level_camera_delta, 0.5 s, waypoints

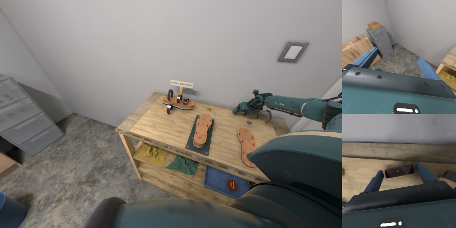R 476 484 600, 5 83 55, 100 1 -10, 88. L -536 91 69, -51 29 81, 84 39 39, 110. Base. Head -26 40. Camera 1325, 0 64 77, 100 0 0

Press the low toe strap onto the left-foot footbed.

R500500500500500500476 B500500500
